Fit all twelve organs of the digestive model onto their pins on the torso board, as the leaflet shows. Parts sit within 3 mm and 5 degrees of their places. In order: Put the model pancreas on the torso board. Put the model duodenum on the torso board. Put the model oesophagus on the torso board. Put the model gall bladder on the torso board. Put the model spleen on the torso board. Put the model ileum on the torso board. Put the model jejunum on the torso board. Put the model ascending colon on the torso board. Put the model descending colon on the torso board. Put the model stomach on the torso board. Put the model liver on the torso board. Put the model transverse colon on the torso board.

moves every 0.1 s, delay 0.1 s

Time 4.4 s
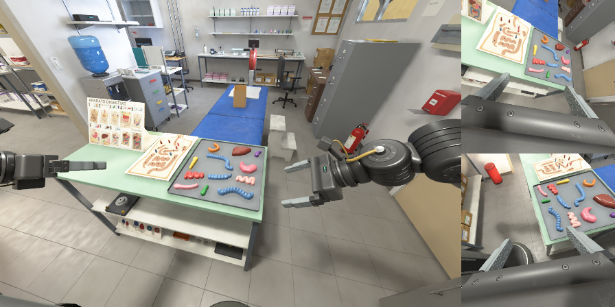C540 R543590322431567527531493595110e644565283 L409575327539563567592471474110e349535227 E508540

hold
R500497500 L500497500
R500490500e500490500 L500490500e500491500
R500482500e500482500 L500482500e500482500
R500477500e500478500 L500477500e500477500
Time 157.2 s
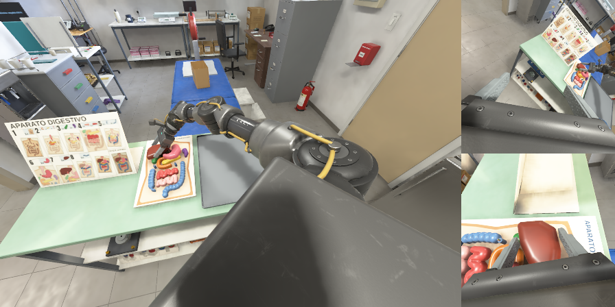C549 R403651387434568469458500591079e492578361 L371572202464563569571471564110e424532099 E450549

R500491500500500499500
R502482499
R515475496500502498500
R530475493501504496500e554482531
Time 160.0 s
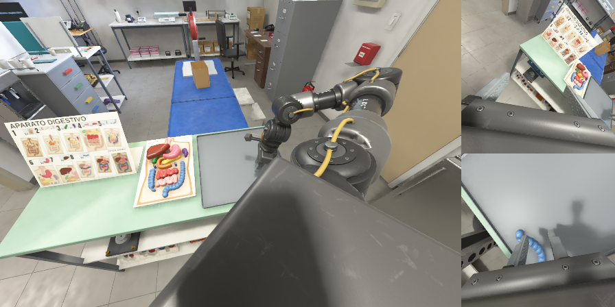C549 R536643355482598503513500599040e604553356 L371571202464563569571471564110e424532099 E450549

R542510489499505495500
R531516492499503495500
R517518496499502497500
R506515499
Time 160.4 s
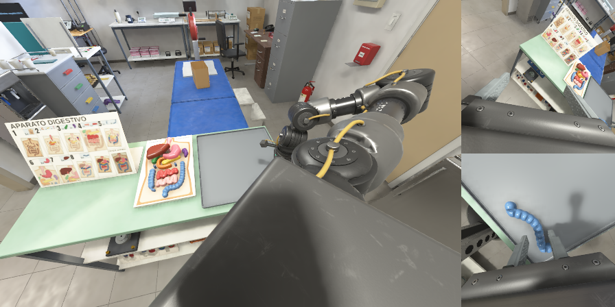C549 R552647350489599503520499598040e614550346 L371571203464563569571471564110e423533099 E450549

R501509500
hold
hold
hold
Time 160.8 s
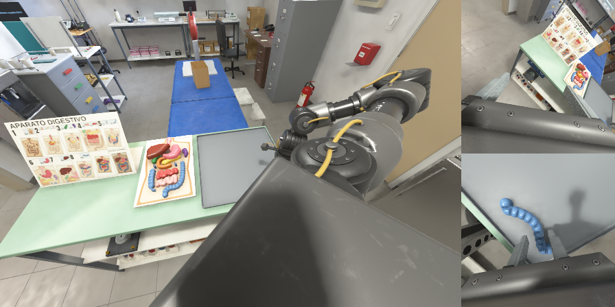C549 R553651350490599502521500598040e614551346 L371572202464563569571471564110e424532099 E450549

R501509499
R502517499
R501521499
R500520500
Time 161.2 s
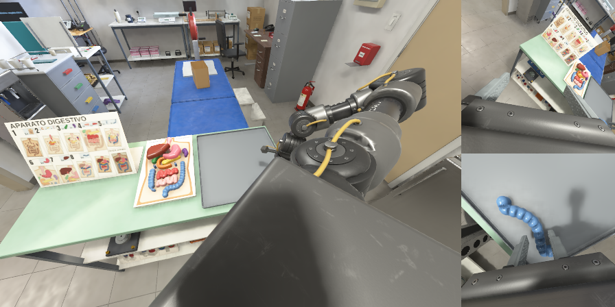C549 R554655350490599502521500598040e613551347 L371572202464563569571471564110e424532099 E450549

R500515500
R500509500
R500505500
hold
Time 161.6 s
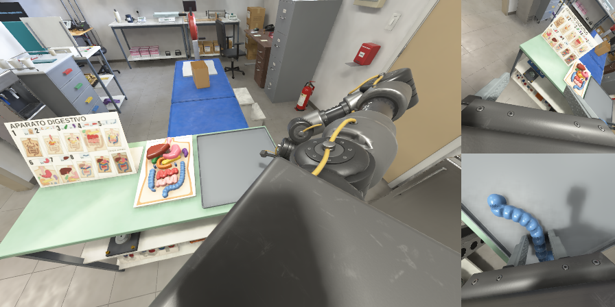C549 R554661350490599502520500598040e610553350 L371572202464563569571471564110e424532099 E450549

hold
R500499500500500500460
hold
hold
R500500500
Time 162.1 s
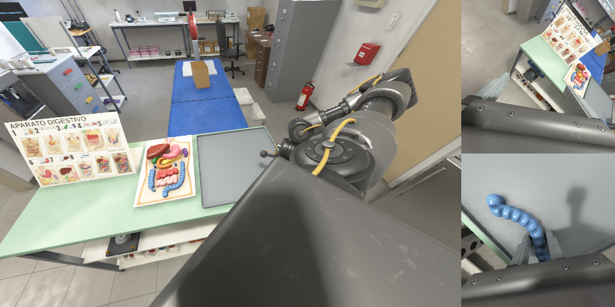C549 R554661350490599502521500598025e610553350 L371572202464563569571471564110e424532099 E450549

hold
hold
R500489500
R498476500500501500500
R491464500500506500500
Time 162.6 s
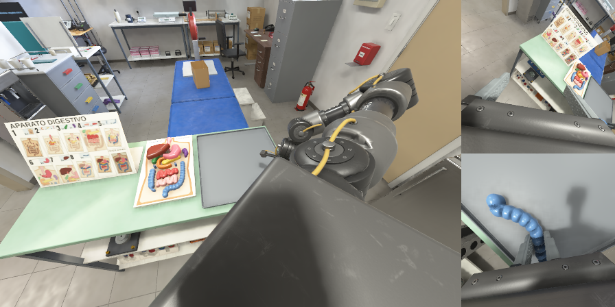C549 R554660350490599502521500598023e611552350 L371572202464563569571471564110e424532099 E450549

R483460501500511500500e499500502
R476469503500516499500e486507514
R472482505500518499500
R469491505499520500500
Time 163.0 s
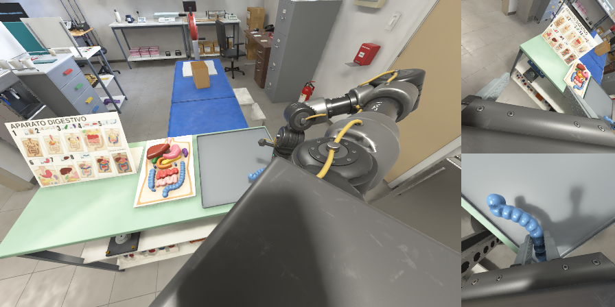C548 R548645351490599504534500594023e610552350 L371572203464563569571471564110e423532099 E450549

R469496504499520500500
R470498503500519500500
R470499503501519500500
R470499503500520500500
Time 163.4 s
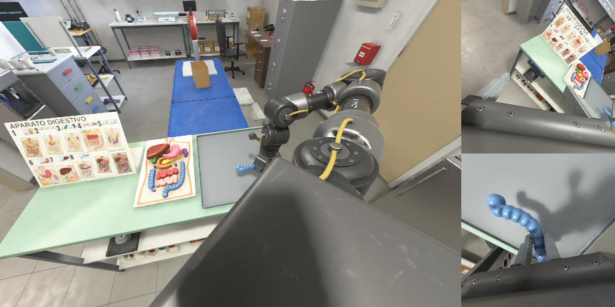C549 R535643352492599506560500580023e596556362 L371572202464563569571471564110e424532098 E450549

R469500503500520500500
R470500504500520500500e456503520
R470500504500520500500e456498518
R470499503500520500500e455493516
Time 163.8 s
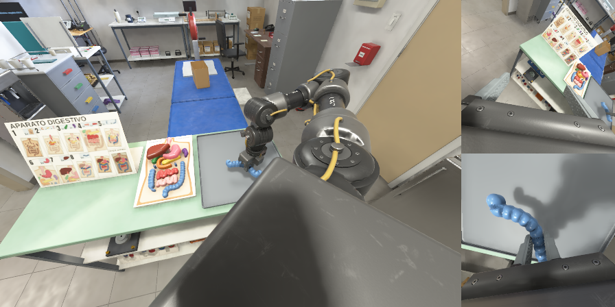C549 R522643353494599508580500560023e579559371 L371572202464563569571471564110e424532099 E450549

R471499502500520500500e456488514
R471499503500520500500e457484512
R470500504500520500500e456483509 Le500500500
R470500504500520500500e457484506
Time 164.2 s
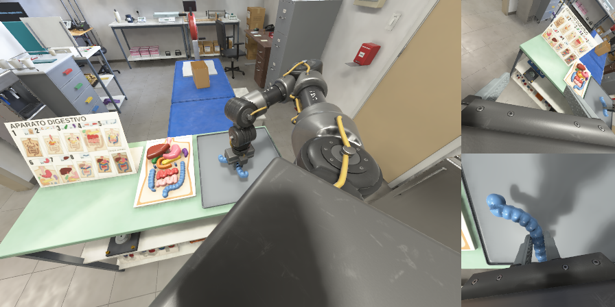C549 R510643355497599510594500535023e561554377 L371572202464563569571471564110e424533099 E450549

R470499503500519500500e460483504
R471499503500519501500e462484501
R471499503501520501500
R471499503501520500500
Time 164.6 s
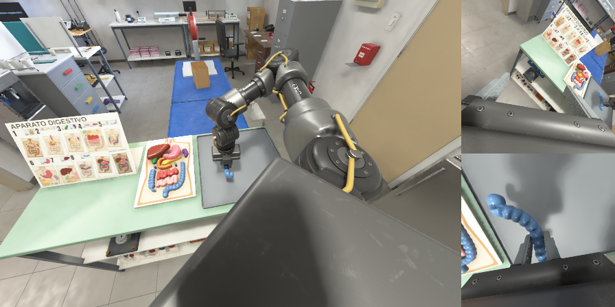C549 R498643356499599510600500507023e543548379 L371572202464563569571471564110e424533099 E450549

R471499502500519500500
R470500503500519500500
R470500503500520500500
R470499503500520500500
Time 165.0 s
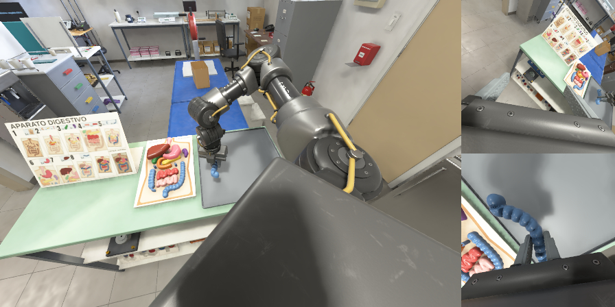C549 R485643358503599510598500478023e529547378 L371572202464563569571471564110e424533099 E450549

R471499503500520501500
R471500503500519501500
R470500503500520500500e471494492
R470500503500520500500e468488489
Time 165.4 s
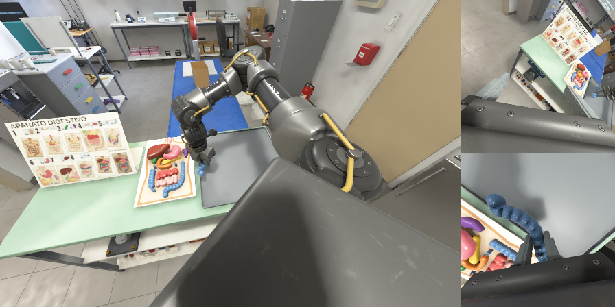C549 R473643359505599509587500451023e518547376 L371572202464563569571471564110e424533099 E450549

R470499503501519500500
R470499502501519500500
R470499502500520500500
R471499503500520501500
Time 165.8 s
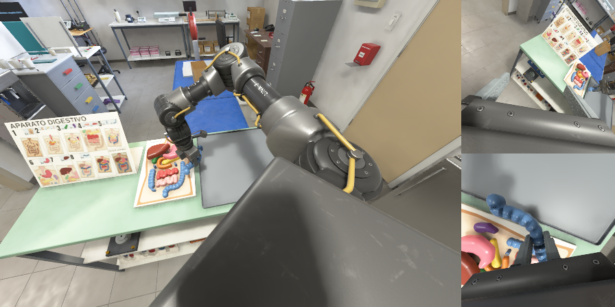C549 R460643360508599507570500428023e505545372 L371572202464563569571471564110e424533099 E450549

R471500503500520501500e473500486
R471500503500519500500e470496483
R469499503501519500500
R470499502501520500500
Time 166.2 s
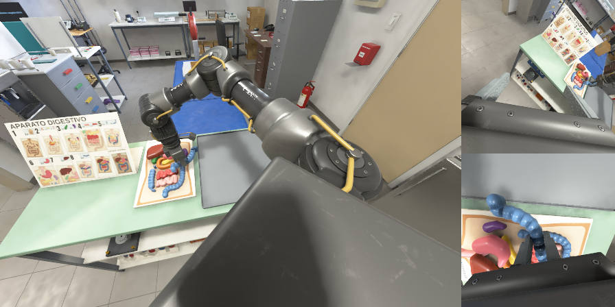C549 R448643361510599504546499411023e494545366 L371572202464563569571471564110e423533098 E450549

R470499502500520500500
R471500503500520500500
R470500503500519501500
R470500503501519501500
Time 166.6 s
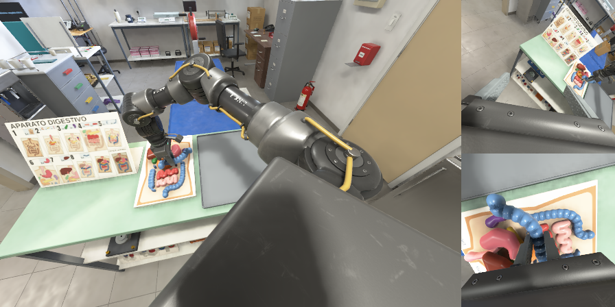C549 R435643362511599501518499402023e483548359 L371572202464563569571471564110e424533099 E450549

R471499502501519500500
R476502501500516500500
R481504502500512500500
R490509502501507500500
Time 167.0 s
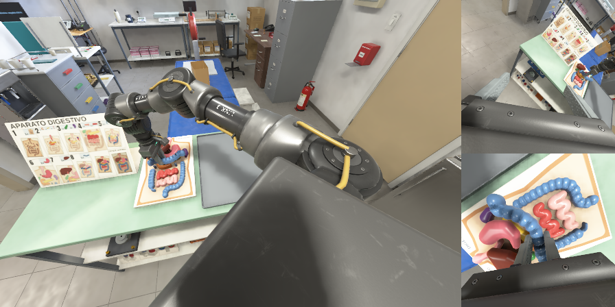C549 R423643363511599499492499400023e472553348 L371572202464563569571471564110e424533099 E450549

R496511501
R499508501
hold
hold
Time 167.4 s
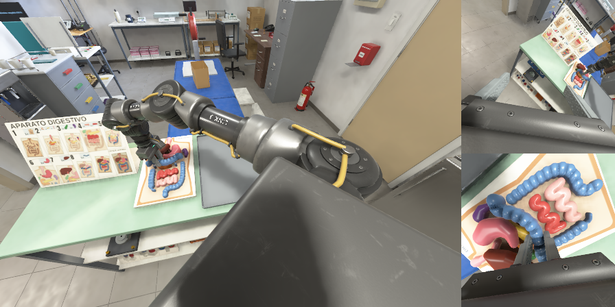C549 R420647364511599499486500401023e467558343 L371572202464563569571471564110e424533099 E450549

R500499499500501500500
hold
hold
R501500501
R501502501
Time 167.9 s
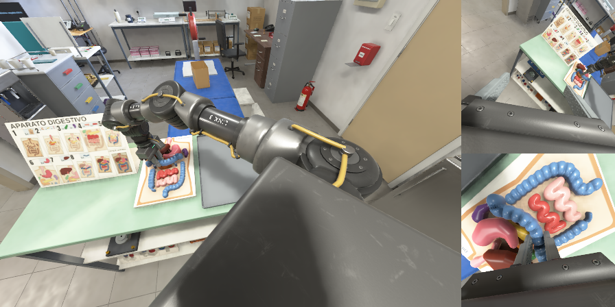C549 R420647364510599499485500401023e467558343 L371572202464563569571471564110e424533099 E450549

R502504500
R502505500
R501505500
R501505500
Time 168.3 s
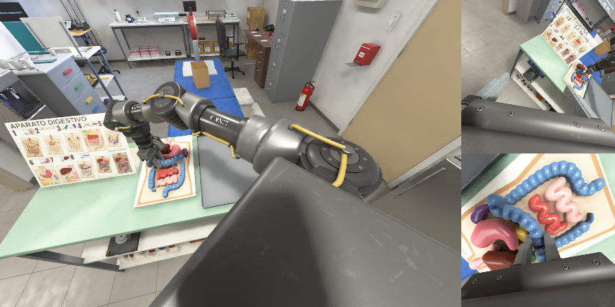C549 R421648364510599499485500401023e468559343 L371572202464563569571471564110e424533099 E450549

R500505500
R500506500
R500506500
R500505500
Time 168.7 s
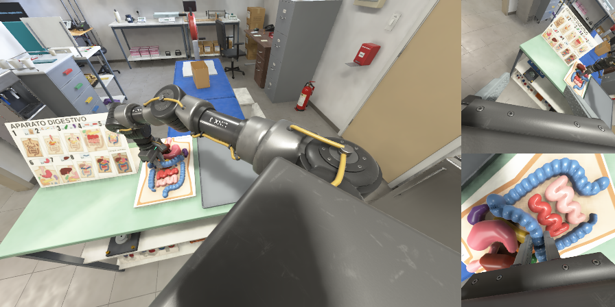C549 R421651364510599498485500401023e467561343 L371572202464563569571471564110e424533099 E450549

R500505500
hold
hold
R501501500500500500510
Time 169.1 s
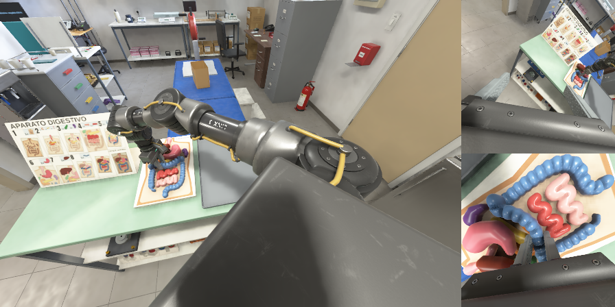C549 R421653364510599499485500401023e467562342 L371572202464563569571471564110e424533099 E450549

R501501500499500500506
hold
R500500500500500500500
R500500500
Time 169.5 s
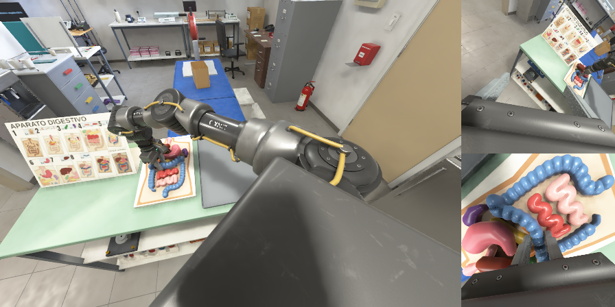C549 R421653364510599498485500401029e467563342 L371572202464563569571471564110e424533099 E450549

hold
hold
R500489500
R500476500
R500460500e506467511
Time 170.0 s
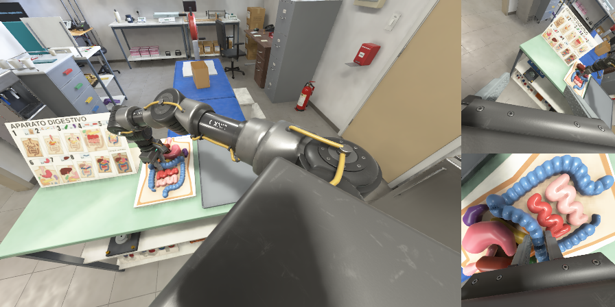C549 R421652364511599498485500401029e467562342 L371572202464563569571471564110e424533099 E450549

R500450498e507455509
R499445495e506452504
R499446489e504455498
R496452479e501460493
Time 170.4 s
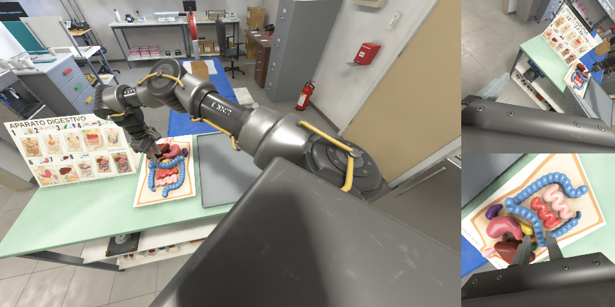C549 R420632363510599499485500401029e470544346 L371571202464563569571471564110e423532099 E450549

R493461468e499463488
R490476457e495473485
R489489451e492485484
R490498455
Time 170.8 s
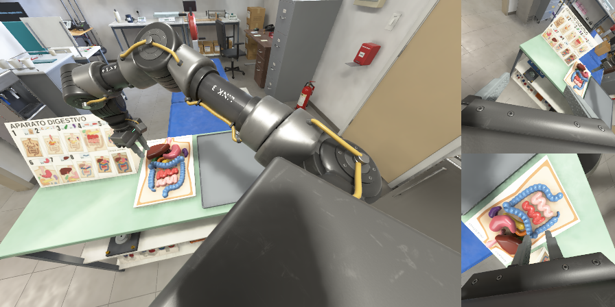C549 R418616350510599499485500401029e470529342 L371572202464563569571471564110e423533099 E450549

R492500465
R494501474e493497489
R496500482e495494490
R498499491e498494494
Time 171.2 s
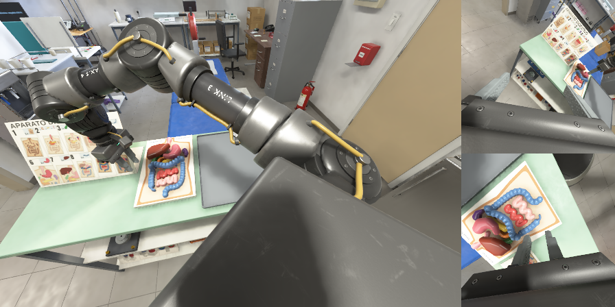C549 R414615335511599499485500401029e467528336 L371572202464563569571471564110e424533099 E450549

hold
R500500499
hold
hold
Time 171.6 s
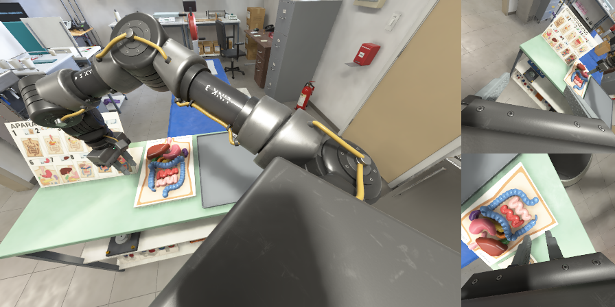C549 R413615332511599498485500401029e466526335 L371572202464563569571471564110e424533099 E450549

hold
hold
hold
hold
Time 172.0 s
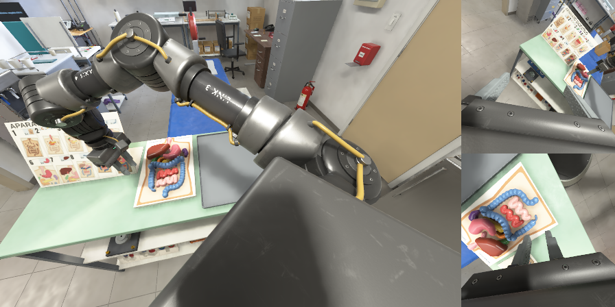C549 R413615332510599498485500401029e466526335 L371572202464563569571471564110e424533099 E450549

hold
hold
hold
hold
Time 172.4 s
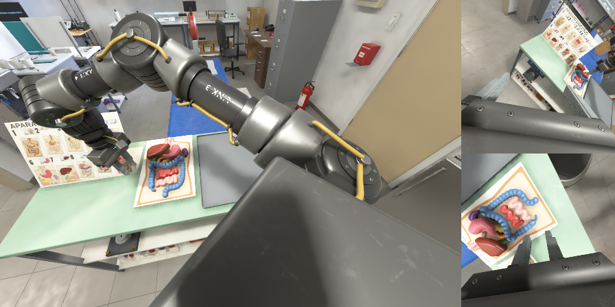C549 R413615332510599498485500401029e466526335 L371572202464563569571471564110e424533099 E450549

done
